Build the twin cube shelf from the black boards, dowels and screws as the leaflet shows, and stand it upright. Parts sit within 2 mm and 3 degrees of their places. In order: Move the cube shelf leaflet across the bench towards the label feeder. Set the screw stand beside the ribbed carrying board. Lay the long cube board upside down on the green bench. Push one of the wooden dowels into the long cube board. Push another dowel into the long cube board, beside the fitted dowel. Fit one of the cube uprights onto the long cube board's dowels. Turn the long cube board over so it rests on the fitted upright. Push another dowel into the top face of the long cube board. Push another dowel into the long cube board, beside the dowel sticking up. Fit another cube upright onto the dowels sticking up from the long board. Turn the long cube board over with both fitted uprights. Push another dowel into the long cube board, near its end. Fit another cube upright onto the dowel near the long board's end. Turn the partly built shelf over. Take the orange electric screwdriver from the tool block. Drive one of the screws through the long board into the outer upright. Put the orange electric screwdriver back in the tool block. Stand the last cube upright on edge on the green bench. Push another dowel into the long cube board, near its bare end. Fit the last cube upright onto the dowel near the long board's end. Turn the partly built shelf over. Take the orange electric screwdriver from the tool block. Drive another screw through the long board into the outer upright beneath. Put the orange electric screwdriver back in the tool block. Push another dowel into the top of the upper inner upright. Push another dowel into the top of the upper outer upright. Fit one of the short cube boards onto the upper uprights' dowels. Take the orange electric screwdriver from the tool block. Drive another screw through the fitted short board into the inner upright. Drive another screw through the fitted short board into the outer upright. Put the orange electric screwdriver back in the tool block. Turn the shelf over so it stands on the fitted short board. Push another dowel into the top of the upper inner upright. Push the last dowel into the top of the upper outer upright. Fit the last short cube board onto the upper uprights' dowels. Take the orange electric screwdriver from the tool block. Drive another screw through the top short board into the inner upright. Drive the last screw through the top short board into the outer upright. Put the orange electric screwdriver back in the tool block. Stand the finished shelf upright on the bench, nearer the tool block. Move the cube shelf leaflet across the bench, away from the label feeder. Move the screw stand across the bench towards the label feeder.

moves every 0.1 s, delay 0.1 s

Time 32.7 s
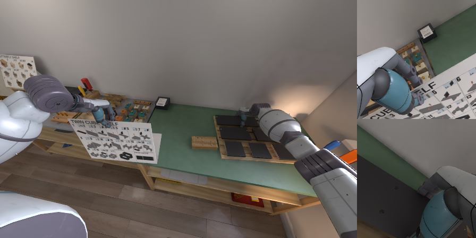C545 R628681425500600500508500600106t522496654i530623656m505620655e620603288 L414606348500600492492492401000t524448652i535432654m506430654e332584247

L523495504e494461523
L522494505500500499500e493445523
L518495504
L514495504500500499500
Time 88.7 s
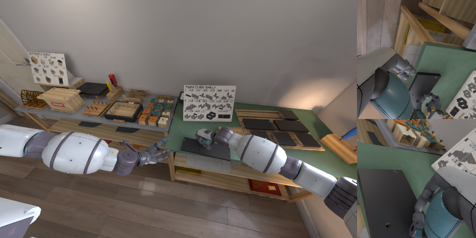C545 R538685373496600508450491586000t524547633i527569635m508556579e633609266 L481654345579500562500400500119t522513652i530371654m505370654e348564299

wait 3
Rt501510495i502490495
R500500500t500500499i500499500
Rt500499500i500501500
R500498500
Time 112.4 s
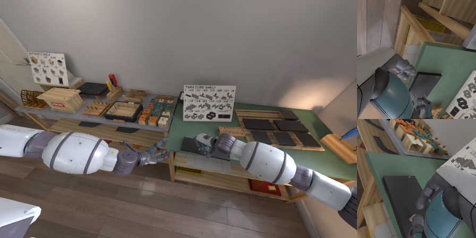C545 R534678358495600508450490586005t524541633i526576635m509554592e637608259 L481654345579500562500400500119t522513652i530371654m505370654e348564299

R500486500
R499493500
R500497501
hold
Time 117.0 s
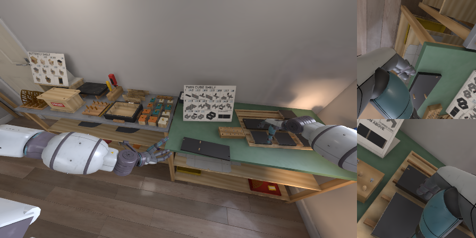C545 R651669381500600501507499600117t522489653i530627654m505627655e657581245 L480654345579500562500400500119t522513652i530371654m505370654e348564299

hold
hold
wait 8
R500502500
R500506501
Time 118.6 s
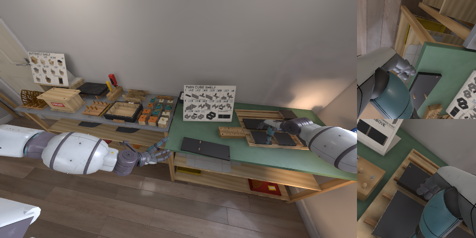C545 R651673382500600501507499600117t522489653i530627654m505627655e656584247 L480654345579500562500400500119t522513652i530371654m505370654e348564299

R500515500
R499512500
R500509500
R500507500
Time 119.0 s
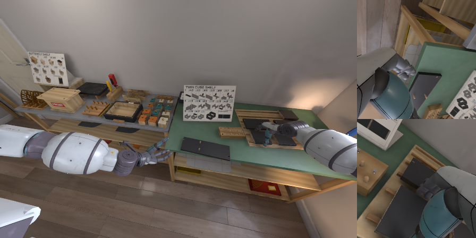C545 R651679382500600501507499600117t522489653i530627654m505627655e654586248 L480654345579500562500400500119t522513652i530371654m505370654e348564299

R500505500
hold
hold
Rm501500499
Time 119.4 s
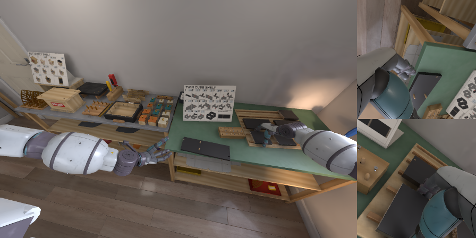C545 R651681382500600501507499600117t522489653i530627654m506626654e654587248 L480654345579500562500400500119t522513652i530371654m505370654e348564299

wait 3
Rt500502500i500499500m500498500
Rt500506500i500496500m500494500
Rt500506500i500495500
Rt500506501i500495500m500494501
Rt500505501i500498500m500498500
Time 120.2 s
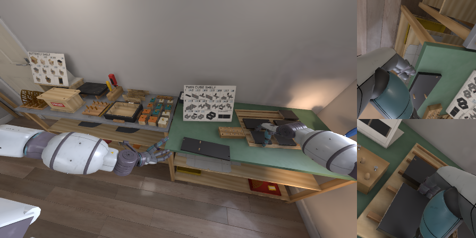C545 R651681382500600501507499600109t522493653i530623655m506622654e654587248 L480654345579500562500400500119t522513652i530371654m505370654e348564299

Rt500523503i500488503m500492501
Rt501540501i500478503m500487500
Rt501547499i500471503m500483500
hold
Ri499471502m500482500
hold
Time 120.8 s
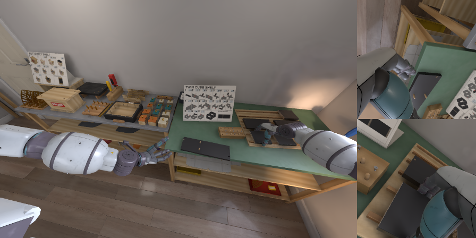C545 R651681382500600501507499600104t521497654i529621655m506621654e654587248 L480654345579500562500400500119t522513652i530371654m505370654e348564299

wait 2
R501498500
R501494500500501499500
R500488500
R499481500500500500500
R500472500e506485496
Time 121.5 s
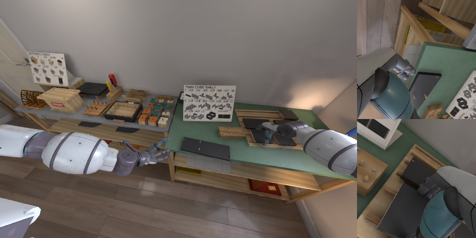C545 R651678382501600501508499600104t521497654i529621655m506621654e654587248 L480654345579500562500400500119t522513652i530371654m505370654e348564299

R499465500500500499500e508482495
R499464498500499496500
R496472494500499493500
R495479493500498489500
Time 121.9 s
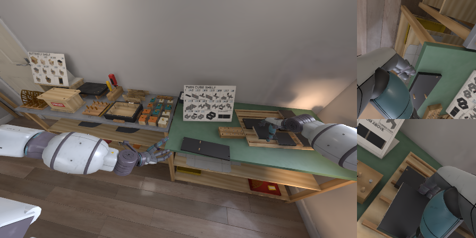C545 R650665381504600501507498600104t521497654i529621655m506621654e657581246 L480654345579500562500400500119t522513652i530371654m505370654e348564299

R494487491500497486500
R492495489500497484500
R492497488500497482500
R492497488501497482500
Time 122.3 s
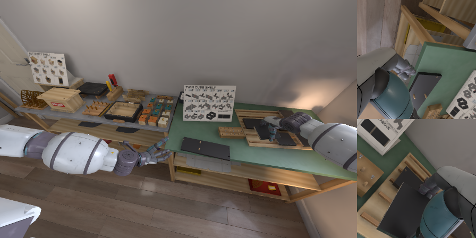C545 R648660377528596503502497600104t522497654i529621655m506621654e659578241 L480654345579500562500400500119t522513652i530371654m505370654e348564299

R492498488501497482500
R491498487501497481500
R490499486500497481500
R490498485500497482500
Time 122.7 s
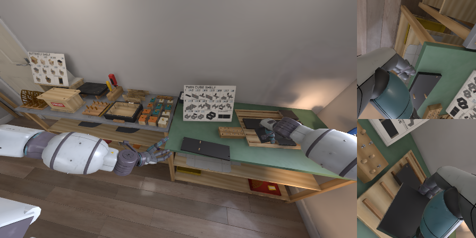C545 R646659372552586506497495600104t522497654i529621655m506621654e659580239 L480654345579500562500400500119t522513652i530371654m505370654e348564299

R491498485501497482500e500502498
R491500484501497482500
R491499484501497482500
R490500482501497482500
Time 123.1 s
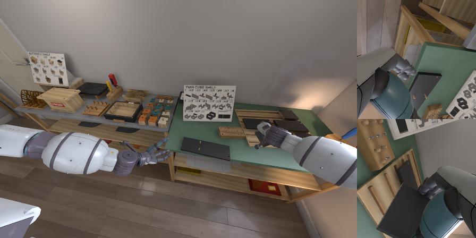C545 R644658366569572509492495600104t522497654i529621655m506621654e659581238 L480654345579500562500400500119t522513652i530371654m505370654e348564299

R490500481501497482500
R490501481501497482500
R491502481502497482500
R492503480502497482500
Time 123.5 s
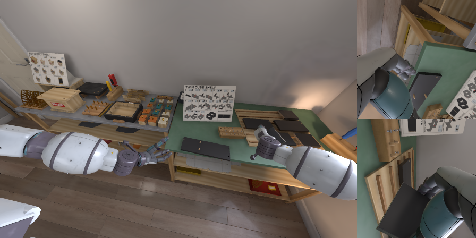C545 R640657359584553514486495599104t522497654i529621655m506621654e658584237 L480654345579500562500400500119t522513652i530371654m505370654e348564299

R492504479502497482500
R493504479502497481500
R494506478501497481500e496509499
R495506479502497481500e496508499
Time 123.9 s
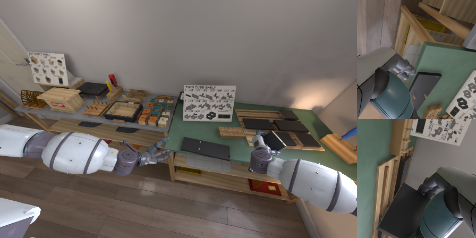C545 R638658350594529520480496598104t522497654i529621655m506621654e657588235 L480654345579500562500400500119t522513652i530371654m505370654e348564299

R495507480502497482500e496509499
R495512482501497485500
R497515486501498488500
R499519491501499491500
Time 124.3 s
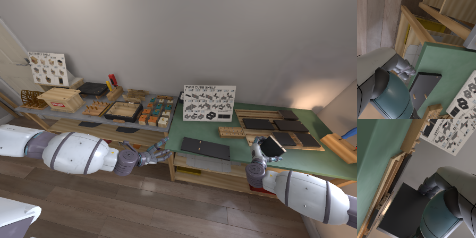C545 R636660343597507525475500597104t522497654i529621655m506621654e656592234 L481654345579500562500400500119t522513652i530371654m505370654e348564299

R499524495500499495500
R499523498
R500518499500500499500
R500510500
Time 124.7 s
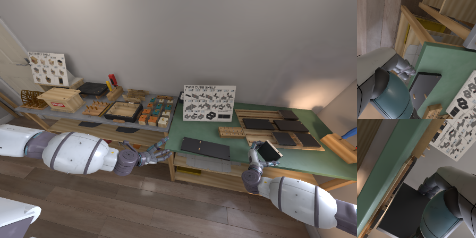C545 R636669341597501526474501597104t522497654i529621655m506621654e653598235 L480654345579500562500400500119t522513652i530371654m505370654e348564299

R500505500
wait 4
R500500500
hold
hold
hold
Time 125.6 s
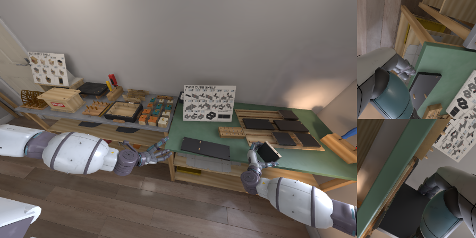C545 R636671341597500525475501597104t522497654i529621655m506621654e652600235 L481654345579500562500400500119t522513652i530371654m505370654e348564299

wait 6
R500501499
R500502499
R499505499
R499506499
R499508499
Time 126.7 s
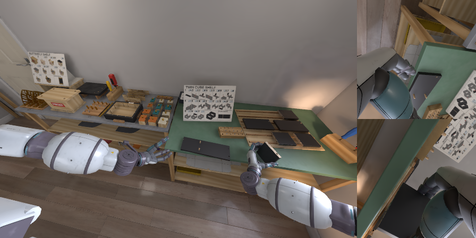C545 R636673341597500526474501597104t522497654i529621655m506621654e651600236 L481654345579500562500400500119t522513652i530371654m505370654e348564299

R500507499
R499506499
R499504499
hold
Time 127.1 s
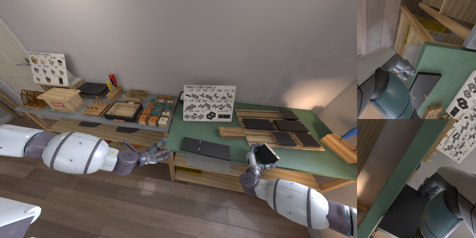C545 R635675341597500525475500597104t521497654i529621655m506621654e650602236 L481654346579500562500400500119t522513652i530371654m505370654e348564299

R500503500
R500502500500500500500
R500502500
hold
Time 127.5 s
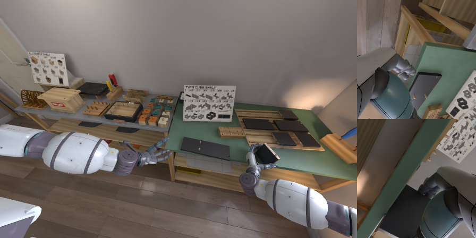C545 R636675341597500525475500597104t520497654i529621655m505621654e650602236 L481654345579500562500400500119t522513652i530371654m505370654e349564299

hold
Rt504544499
Rt504542499i500472502m501483500
Rt502520502i500487502m500492500
Rt499500500i500500501m500500501
R500501501t500499500i500501500m500501500e500499504
R499501502500500500500
R500500502i500499500m500501499
Rt501501501i500501500m500502500
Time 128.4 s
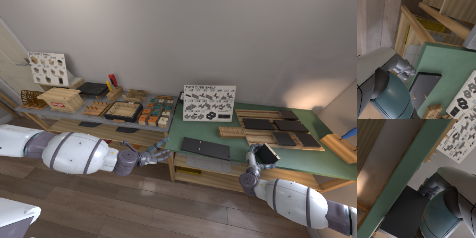C545 R635675341597500525475500597109t519494653i528623655m505623655e650602237 L480654345579500562500400500119t522513652i530371654m505370654e348564299

R500500500t501496500i501505499m500505500
Rt502492498i501506498m500507500
R499500500t502492498m501505500
Rt501496499i501502499
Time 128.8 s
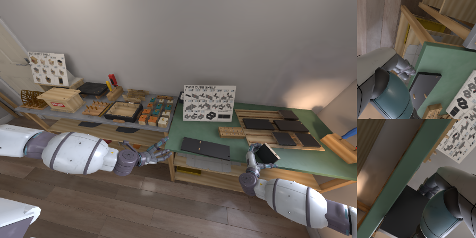C545 R635675341597500525475500597118t520489653i529627654m505627654e650602237 L480654345579500562500400500119t522513652i530371654m505370654e348564299

R496499499i501501500
R491497498t500501500
R486496496
R483495496
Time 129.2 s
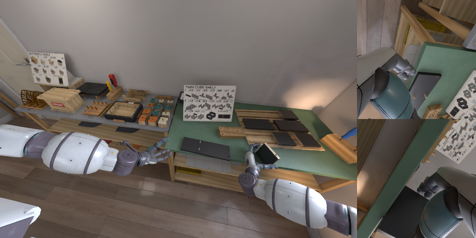C545 R634675340597500525475500597119t521486652i530630653m506630654e650602237 L480654345579500562500400500119t522513652i530371654m505370654e348564299

R484496496
R488496497
R494498498
R498499500
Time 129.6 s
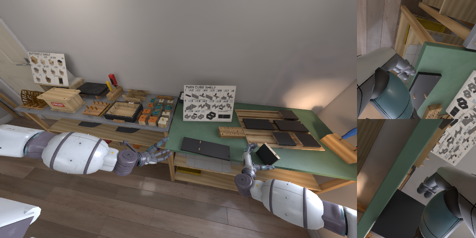C545 R627673339597500526474500597119t521487652i530630653m506630654e649604237 L481654345579500562500400500119t522513652i530371654m505370654e348564299

hold
hold
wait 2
R501494500499499501500t500508501i500493501m500497500
R501487499498497502500t500512501i500489501m500494500
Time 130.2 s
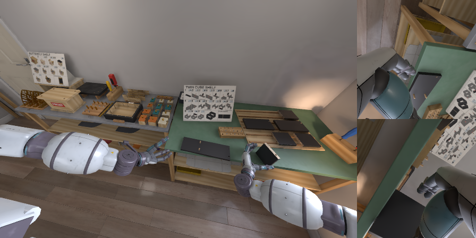C545 R627673339597500525475500597119t521487652i530630653m506630654e649604237 L481654345579500562500400500119t522513652i530371654m505370654e348564299

R502475499495495503500t500514501i500487501m500490500e517472490
R502466499492493505500t500512500i500489500m500489500e522462485
R505455499490490506500t500511500i500490500m500489500e526451478
R505453498488489507500t500511500i500489500m500489500
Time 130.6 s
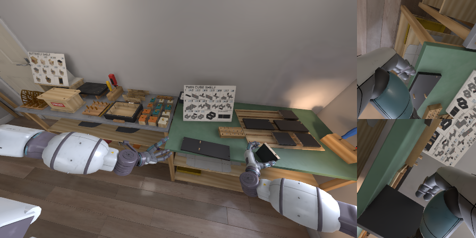C545 R627664339595505531468505595096t522501653i530616654m506620654e655595234 L481654346579499562499400500119t522513652i530372654m505370654e348564299

R505452499488488508500t500511500i500489500m500489500
R505454499487488508500t500512500i500489500m500489500
R506460499487487508500t500512500i500489500m500489500
R506465500487487508500t500510500i500489500m500489500
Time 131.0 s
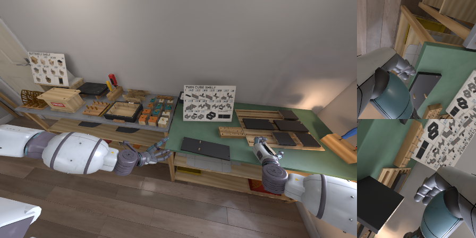C545 R629644339586523545450518585066t522517653i530601654m506605654e666568218 L481654345579499562500400500119t522513652i530371654m505370654e348564299

R505473499487487508500t500508500i500494500m500489500
R505479500487488508500t500501500i500495500m500490500
R506487500487488509500t500501500i500496500m500495500
R506492500487487509500t500502500m500496500
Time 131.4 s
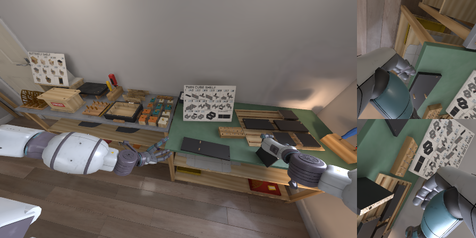C545 R630635339576538553436525573048t522525653i530592654m506593654e667557209 L481654345579499562499400500119t522513652i530371654m505370654e348564299

R506498500487487509500t500508499i500495499m500498499
R507503501487488508500t500499500i500499500m500499500
R506507501488488508500t500499500
R506510502488489508500t500498501i500502501
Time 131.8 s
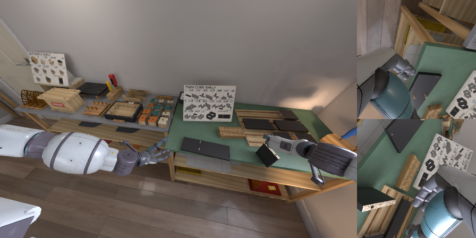C545 R632634339561556557422529555039t522529652i530587654m506589654e668550203 L481654345579500562500400500119t522513652i530371654m505370654e348564299

R506511502488489508500
R505513502489489507500
R505514502489489507500
R505515502487489508500
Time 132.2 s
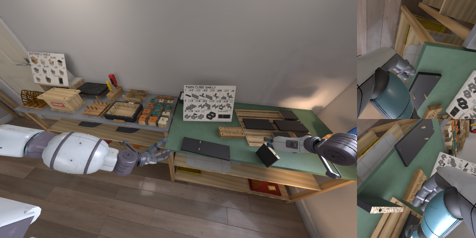C545 R633639339545570555411528537043t522527653i530589655m506590654e668550203 L481654345579500562500400500119t522513652i530371654m505370654e348564299

R506513502487488508500
R505513502487488508500
R506512502487488508500
R505509502486488508500
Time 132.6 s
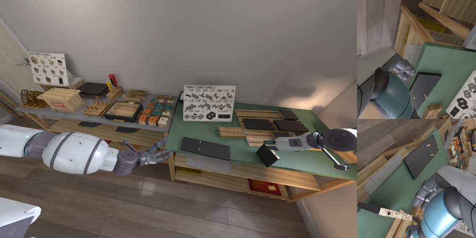C545 R635645339526584547404522515043t522527653i530589655m506590654e668554212 L481654345579500562500400500119t522513652i530371654m505370654e348564299

R506506503486488508500e498509529
R505504503486488507500
R506502503487487507500
R505501502487488507500
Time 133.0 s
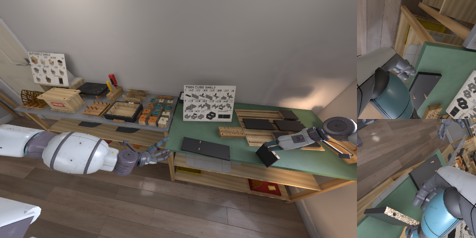C545 R636648340509594534401512494043t522527653i530589655m506590654e667558224 L481654345579500562500400500119t522513652i530371654m505370654e348564299

R505500503488489507500
R504502502489491505500
R503505501491493503500
R502508501494496501500
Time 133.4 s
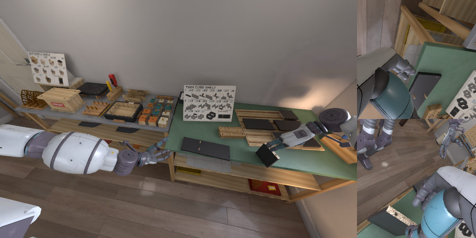C545 R637648340496598521402500478043t522527653i530589655m506590654e664563235 L481654345579500562500400500119t522513652i530371654m505370654e348564299

R501508500
R501505499499500500500
R500502499
hold
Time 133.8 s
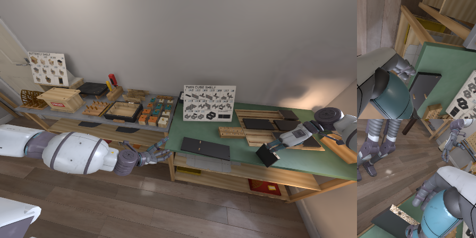C545 R637650340494598517403499476043t522527653i530589655m506590654e664564237 L481654345579500562500400500119t522513652i530371654m505370654e348564299

hold
hold
hold
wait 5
R500503501t500502500i500498500
